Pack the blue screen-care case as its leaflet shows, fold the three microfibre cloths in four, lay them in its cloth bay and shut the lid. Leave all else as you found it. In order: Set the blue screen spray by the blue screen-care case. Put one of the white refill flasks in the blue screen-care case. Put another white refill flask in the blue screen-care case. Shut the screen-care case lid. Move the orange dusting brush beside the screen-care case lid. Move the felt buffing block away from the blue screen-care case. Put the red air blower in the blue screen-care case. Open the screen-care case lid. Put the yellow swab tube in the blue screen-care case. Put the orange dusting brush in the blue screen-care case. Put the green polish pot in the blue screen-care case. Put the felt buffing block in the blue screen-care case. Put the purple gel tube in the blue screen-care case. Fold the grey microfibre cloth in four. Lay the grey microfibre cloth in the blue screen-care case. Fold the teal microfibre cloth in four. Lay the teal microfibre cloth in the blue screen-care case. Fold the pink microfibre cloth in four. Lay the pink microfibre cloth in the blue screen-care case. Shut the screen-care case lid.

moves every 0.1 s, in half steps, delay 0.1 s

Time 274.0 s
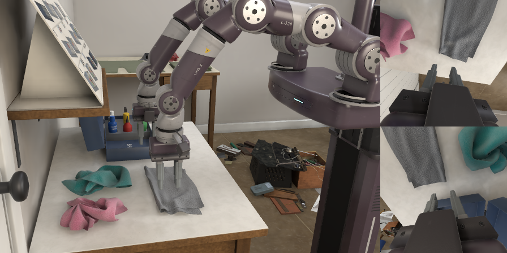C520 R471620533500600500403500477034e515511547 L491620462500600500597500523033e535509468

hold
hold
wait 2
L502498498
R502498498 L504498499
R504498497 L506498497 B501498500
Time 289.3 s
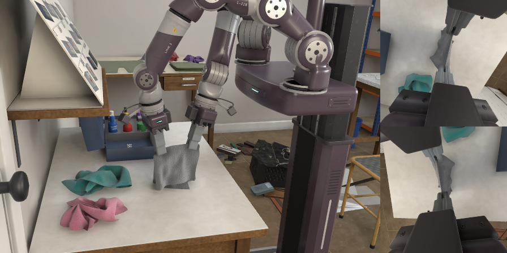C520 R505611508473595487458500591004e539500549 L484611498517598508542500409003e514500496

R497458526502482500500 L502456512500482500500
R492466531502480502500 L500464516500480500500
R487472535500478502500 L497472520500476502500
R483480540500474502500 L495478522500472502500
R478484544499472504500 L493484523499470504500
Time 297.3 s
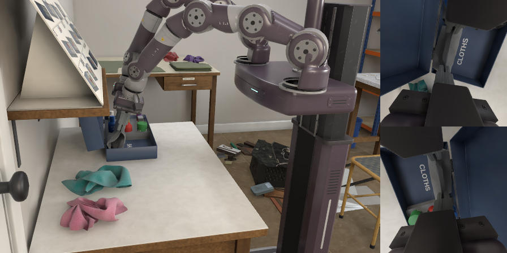C520 R439617580478594474406472478004e488504595 L444617557469594513594528522003e511517530

R530522504503500492500 L528522504503498492500
R527524506503500492500 L528522504503498490500
R527524506503500490500 L528524504503500490500
R527524506503500490500 L526524503503500490500
R529524506503500490500 L528524504501500490500
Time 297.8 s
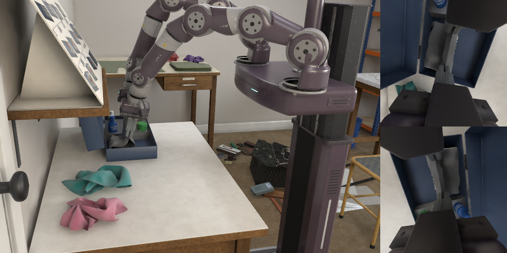C520 R445624582485596476405480478004e487507595 L451624558477596515595520522003e511520531

R527522506503500492500 L528522504501500492500
R527522506501500492500 L528522504503500492500
R526522503501500490500 L526522503503500490500
R524520503503500490500 L524520503503500490500
R524518503503500490500 L524518503501500490500
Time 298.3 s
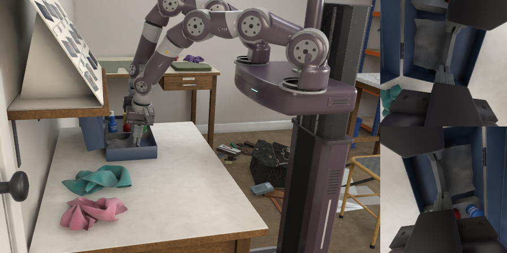C520 R452630583494597477403488477004e485511596 L457630560484597517597512523003e511524532

R522516505503500492500 L522516503501500490500
R522516505503500492500 L522516503503500490500
R522516505503500490500 L522516503503500492500
R522516503503500490500 L522516503503500492500
R524518503503500490500 L524516503501500490500
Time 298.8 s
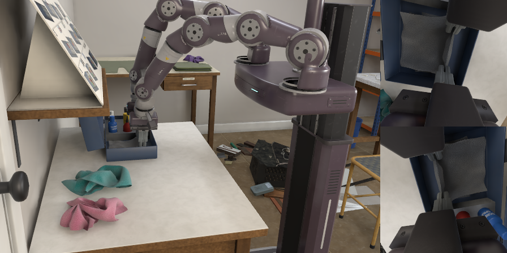C520 R457636585502598480403497477004e484515596 L462635561493598519597503523003e510528532

R520516503503500492500 L522516501501498490500
R514508502 L514508500
R506500501500500498500
L504500499
R502498500
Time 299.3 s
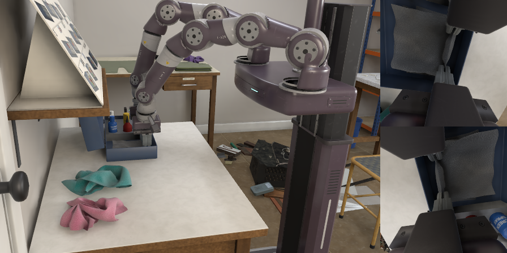C520 R461639585507598481403503477004e483518596 L466638562498598520597497523003e510530532

hold
hold
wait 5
R500498498502500500516 L501500496500500500517
R498498498
R500498498500500500500 L498498498
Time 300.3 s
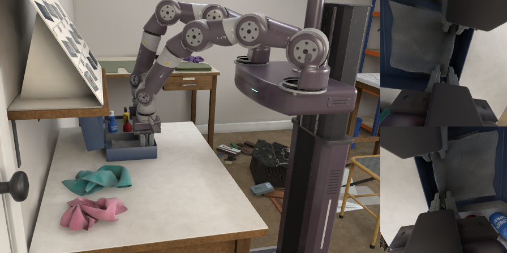C520 R460639585507598482403503477020e483518596 L466639562498598520597497523020e510531532

hold
hold
hold
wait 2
R500484500500500502500 L502484498
R498470502499500506500 L501470496
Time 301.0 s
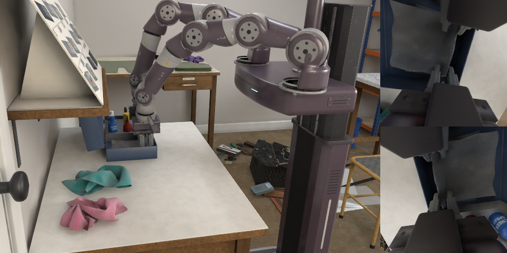C520 R460639585507598481403503477020e483518596 L466639562498598520597497523020e510531532

R498462502499500508500 L503464494
R500464500499500506503 L503464494
R502464502499500506500 L503464494
R502466502497500506500 L503466492500500498504
R504466503499504510500 L510464485496498497500
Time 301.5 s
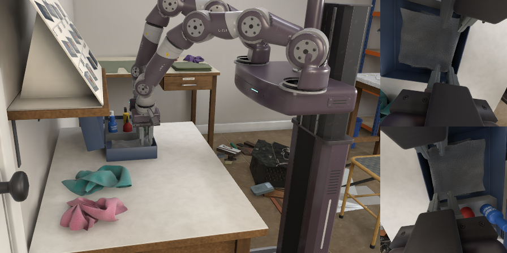C520 R459631586502598480403497478023e486510597 L466631561498598520597497523020e511523531

R504464503502508516506 L515458480492494499505
R505462505505514523500 L524454469486488498500
R507462509506518527503 L532454460482486498504
R513464512508518527500 L536458454480484495500
R515464512508518527504 L537460450480482495503
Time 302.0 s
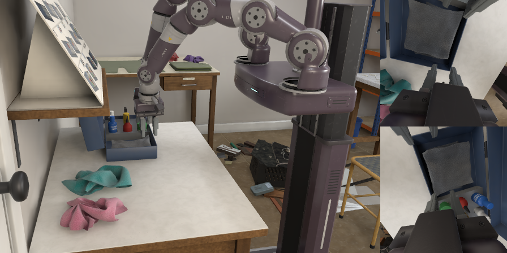C520 R460622587484597483403482486032e493500597 L470620554498599511595498530033e514511530

R519464511506520527500 L534466444486480498500
R519468511507518525500 L532474440492480501500
R515482506504512515500 L522484458496486501500
Re512500498 L510494483e505492495
hold
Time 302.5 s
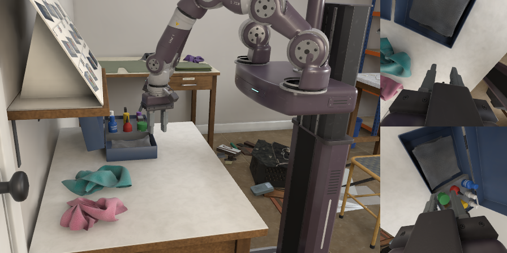C520 R463613591461592493408461499036e519499595 L478612541498600501589501545036e518500526

Re482492500 Le502502500
Re480490499 Le504502501
hold
R504496499
hold
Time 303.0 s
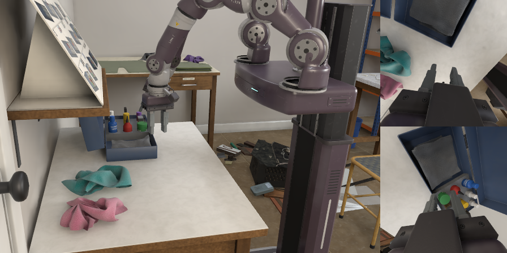C520 R463614591462592493408462500036e515498595 L478613541499600500589501545036e518500526

R502494500501502504504 L504498488500496500500
R505480505504510515500 L514494457502486502500e495478477
R511470508505514521500 L528492429503476506503
R514478504504510515500 L536492414503472506500
L534492414503472506500
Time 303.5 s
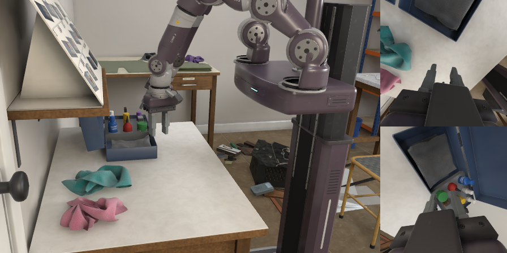C520 R463611592454589497411454504036e527500594 L480612534497600501584502554039e518496522

L529494415501472504500
L529494415501472504504
L530494413501472506500
L534492414501472506500
L534492414501472506500
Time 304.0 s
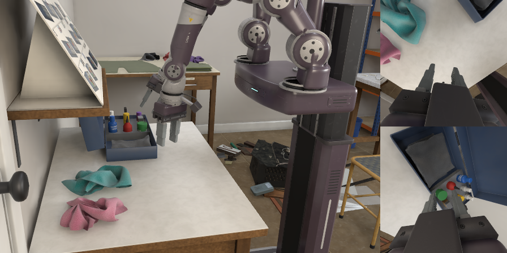C520 R464610592452588498412452505040e529500594 L488611511491600502568505573043e521490507

L534492414501472506503
L532494413501472504500
L532494413501472504500
R502498502 L534496414501472506500
R502498502 L534494412501472506504
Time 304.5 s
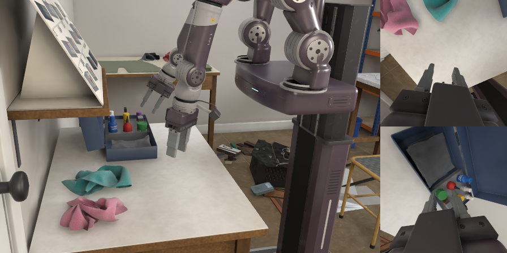C520 R464610592452588499412452505040e529500594 L496609489485599502547506588046e529487492

L534494414501472506500
L528494425501476504500
L518498456502486502500
hold
hold
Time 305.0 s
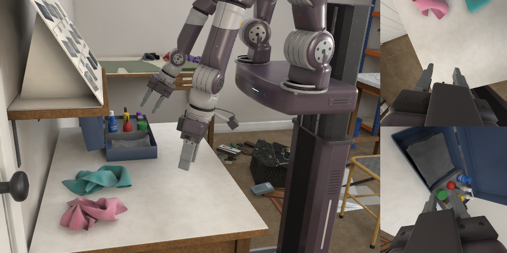C520 R464610592452588499412452505040e529500594 L503608469480598500526505596050e540488482

L500498502498500500500
hold
hold
hold
hold
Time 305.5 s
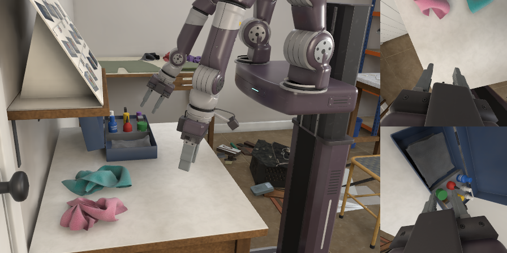C520 R464610592452588499412452505040e529500594 L502608469481598499526506596050e540488482

hold
R502498502 L502500502
hold
L502498502
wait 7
L497498506500500502500
L474500529503498506500
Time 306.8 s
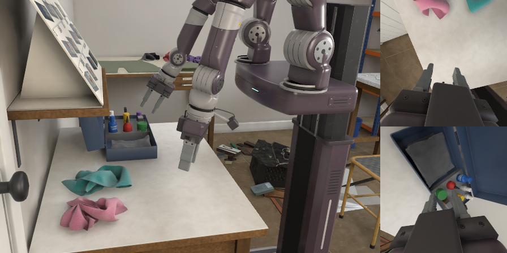C520 R464610592452588499412452505040e529500594 L502608470481598499526506596050e540488482

L449502552504494513497
L435504566506492517500
L430502569506494519500
L430500569506494519500
L431500567508494517500
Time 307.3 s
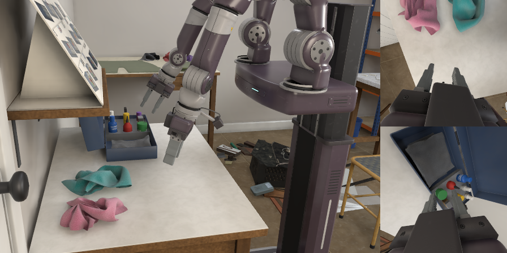C520 R464610592452588499412452505040e529500594 L489609482471596501521505598047e539493490

L431500567508494517500
L431500567508492519497
L431502567508492519500
L431502565508494519500
L432506558506494517500
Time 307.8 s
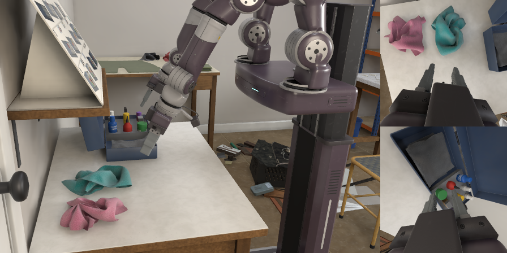C520 R464610592452588499412452505040e529500594 L471610500456590504514502599044e536502499

L433512550506494515500
L440516539
L450518530501500506500
L453518522
L453520516
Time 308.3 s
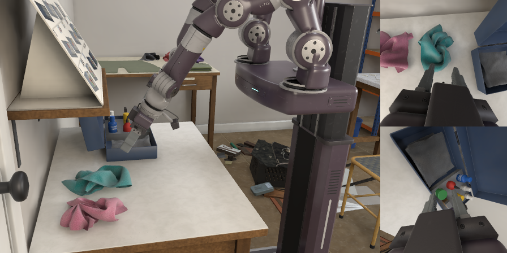C520 R464610592452588499412452505040e529500594 L455614511448585505510500600044e529512505

L454524512
L454528512
L452528512
L452526512
L452526512
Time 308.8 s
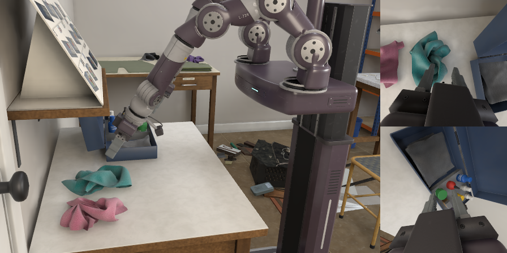C520 R464610592452588499412452505040e529500594 L442622515447585505510500599044e517519508

L456526512
L473516506
hold
hold
hold
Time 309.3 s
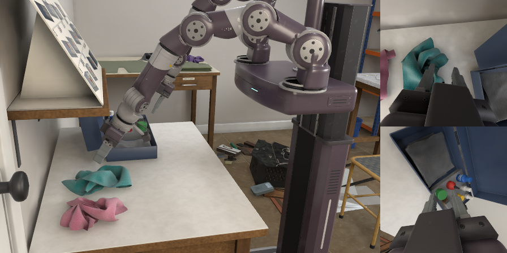C520 R464610592452588499412452505040e529500594 L433627517447585505510500599044e508524510

hold
L502500500
hold
L502500498
hold
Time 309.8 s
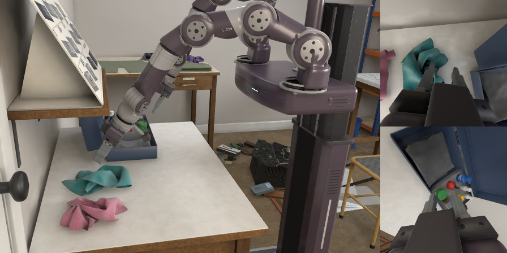C520 R464610592452588499412452505040e529500594 L433627518447585505510500599044e508524510

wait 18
Le512512500
Le525522497
L502500500500500500497e533536496
L494508501501500496500
L483520504501500494495
L479526505499500494500e534588499
L475524505499500494497
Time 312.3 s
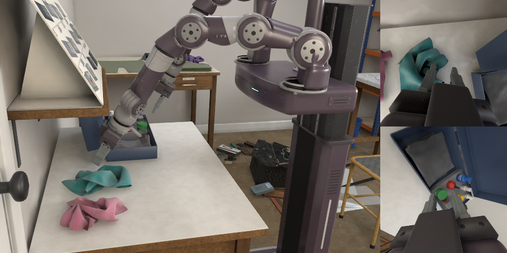C520 R464610592452588499412452505040e529500594 L431630518449586506510499599038e504526510

Re496500499 L473520506497498492500e542608502
L475528505496498487500e542620504
L479526493491494491500
L486512484
L491510491496498499500
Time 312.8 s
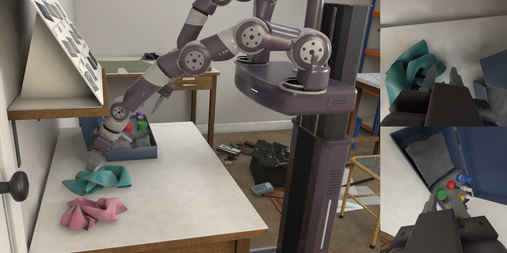C520 R464610592452588499412452505040e529500594 L425637519454589505510500600035e508544510

L494514497
L495514495
L495514495
L498510498
L502508498
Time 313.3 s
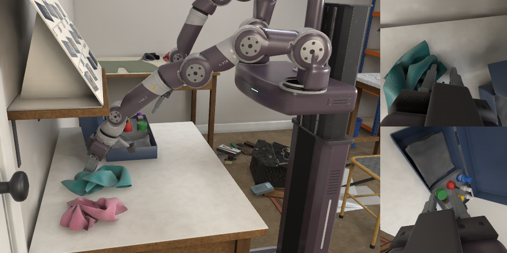C520 R464610592452588499412452505040e529500594 L423641518454589504510500599035e508552510

hold
hold
hold
hold
L504506499502500500491
L504506499502500500483
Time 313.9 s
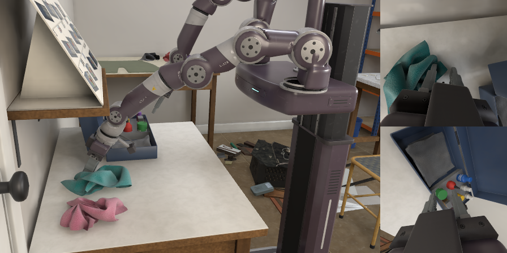C520 R464610592452588499412452505040e529500594 L423641518454589504510501600035e508553510

hold
L504506503
hold
L504506501502500498491
hold
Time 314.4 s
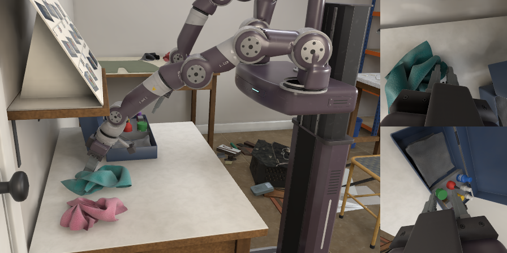C520 R464610592452588499412452505040e529500594 L423641518454589504510501600008e508553510

L504506501500500498495
hold
hold
L506506501502500500500
hold
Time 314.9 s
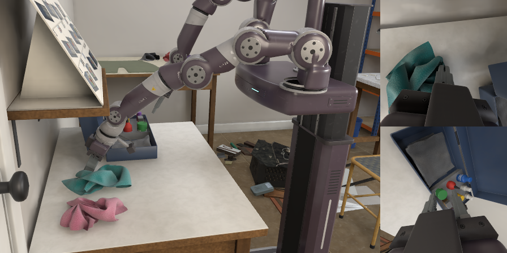C520 R464610592452588499412452505040e529500594 L423641518454589504510501600002e508554510

hold
hold
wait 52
L514490502502500502500
L522474503501502506500
L524462503501502508500
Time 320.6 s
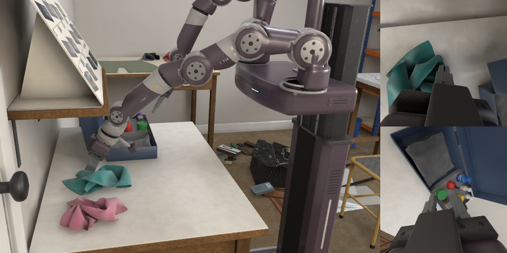C520 R464610592452588499412452505040e529500594 L424640518453588505510500600002e508551510

L528458504501500508500
L532456504501500506500
L536452503501502506500
L544450502
L552446501500502502500
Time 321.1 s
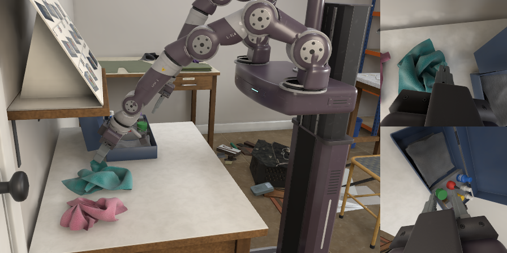C520 R464610592452588499412452505040e529500594 L432628519447584506511500599002e512533510

L556444501500502502500
R502498500e500500502 L558442504e522418503
Re496500499 L558444504502502500500e522420503
L556442503500502502500
L552442501
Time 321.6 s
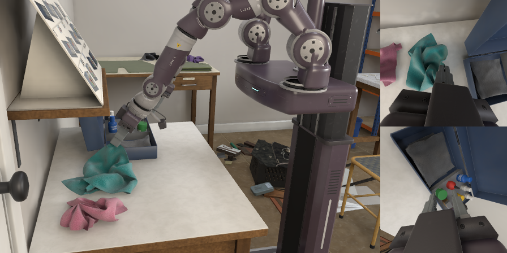C520 R464610592452588499412452505040e529500594 L447614519445583507512500599002e519512510

L553440499500502500500
L553434495
L553428493500500498500
L552426491501498496500
L548424488501498496500
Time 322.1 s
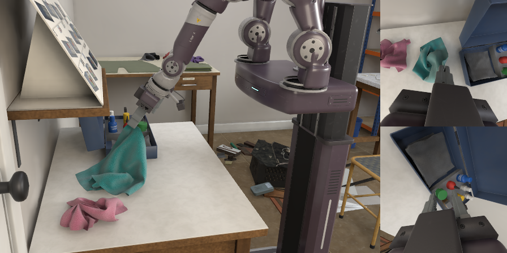C520 R464610592452588499412452505040e528500594 L461597518445583507513500599002e531494509

Re502500500 L546424486499498496500e547428492
Re504500501 L546422486499498496500e549430492
L547422484499498494500e560438490
Re502500500 L545422482e556438489
Re502500500 L539428481501496494500e544440490
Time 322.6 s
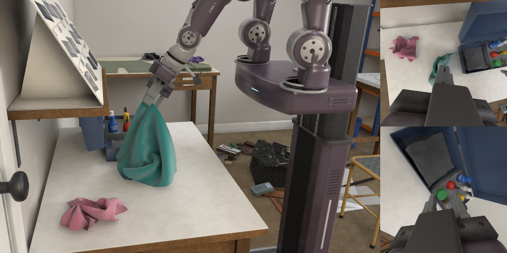C520 R464610592452588499412452505040e528500594 L473577515447585506511500599002e546477507

L531438478501494494500e541454491
L525440475499492494500e546466490
Re500500500 L524440473499492494500e545468492
L526440471499492492500e543472492
Re502500500 L524440473501492492500e540470491
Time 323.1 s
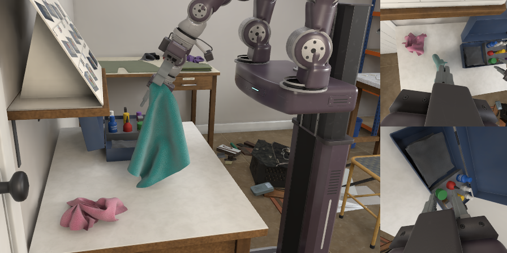C520 R464610592452588499412452505040e528500594 L480561509451587503505500600002e558465504

Re502500500 L522442473501494494500e535470495
L519446476499494494500e533478496
Re502500500 L513454481499494496500e523482497
L506462485499496496500e516488498
L504466488e514494498
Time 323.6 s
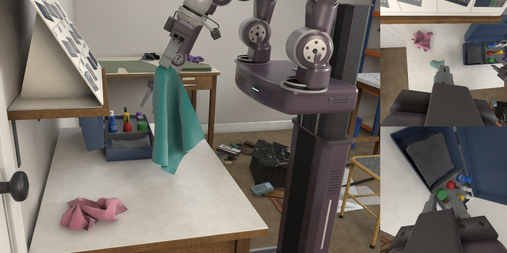C520 R464610592452588499412452505040e528500594 L485548503455589500500500600002e568459503

L503468490500496498500e514494500
L503480492e508496499
L503492496e502498500
Le500500500
hold
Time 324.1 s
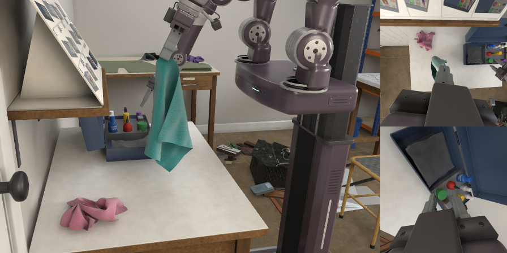C520 R464610592452588499412452505040e528500594 L485543501456590499498500600002e570457502

hold
hold
hold
hold
hold
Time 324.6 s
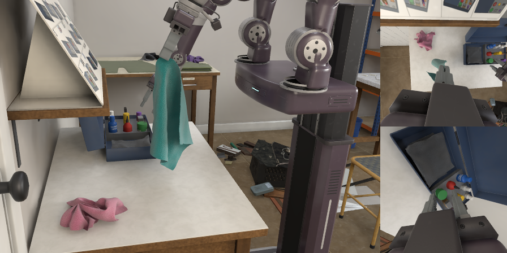C520 R464610592452588499412452505040e528500594 L485543501456590499498500600002e570457502

hold
hold
hold
hold
hold
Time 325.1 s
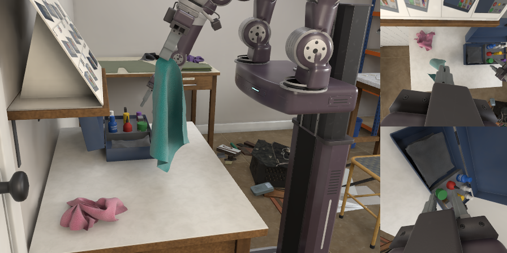C520 R464610592452588499412452505040e528500594 L485543501456590499498500600002e570457502

hold
hold
hold
hold
hold
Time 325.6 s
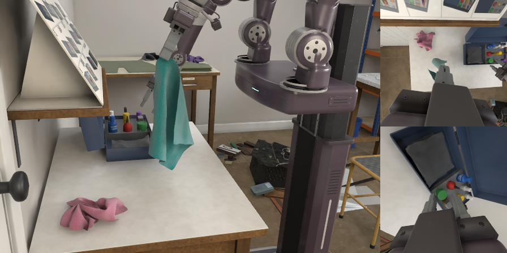C520 R464610592452588499412452505040e528500594 L485543501456590499498500600002e570457502

hold
hold
hold
hold
hold
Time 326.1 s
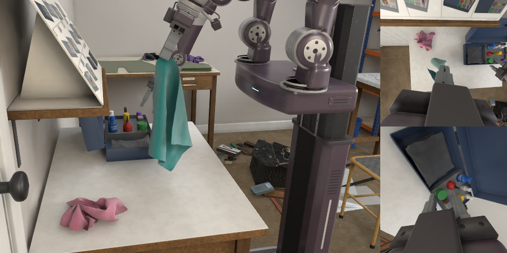C520 R464610592452588499412452505040e528500594 L485543501456590499498500600002e570457502

hold
hold
hold
hold
hold
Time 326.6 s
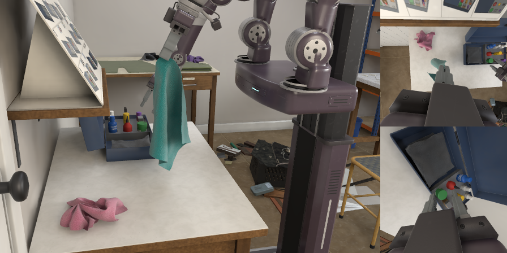C520 R464610592452588499412452505040e528500594 L485543501456590499498500600002e570457502

hold
hold
hold
hold
hold
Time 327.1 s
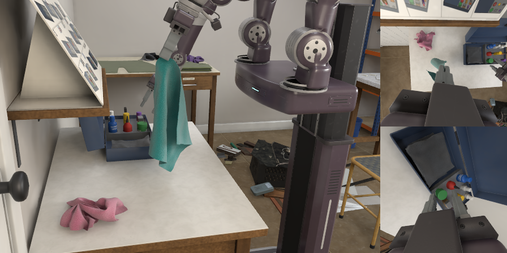C520 R464610592452588499412452505040e528500594 L485543501456590499498500600002e570457502

hold
hold
hold
hold
hold
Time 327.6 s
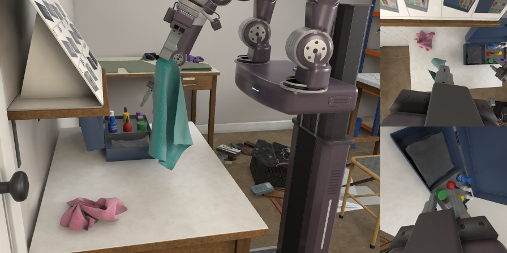C520 R464610592452588499412452505040e528500594 L485543501456590499498500600002e570457502

hold
hold
hold
hold
hold
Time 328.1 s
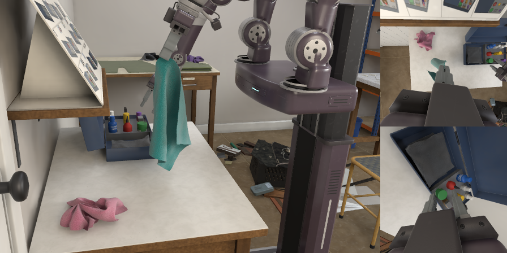C520 R464610592452588499412452505040e528500594 L485543501456590499498500600002e570457502

hold
hold
hold
hold
hold
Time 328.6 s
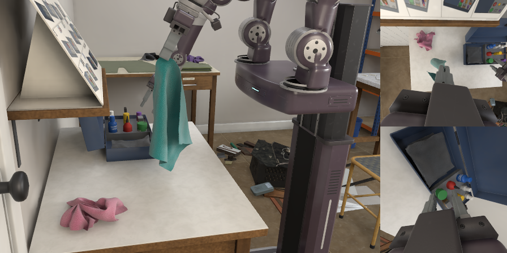C520 R464610592452588499412452505040e528500594 L485543501456590499498500600002e570457502

hold
hold
hold
hold
hold
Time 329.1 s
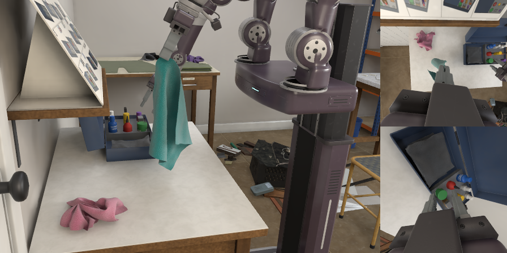C520 R464610592452588499412452505040e528500594 L485543501456590499498500600002e570457502

hold
hold
hold
hold
hold
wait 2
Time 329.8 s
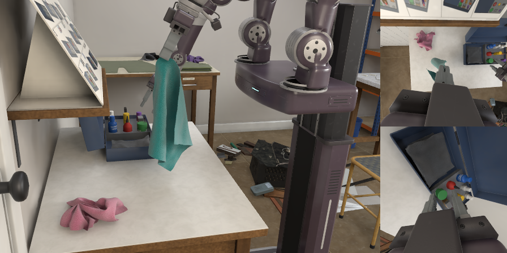C520 R464610592452588499412452505040e528500594 L485543501456590499498500600002e570457502

hold
hold
hold
hold
hold
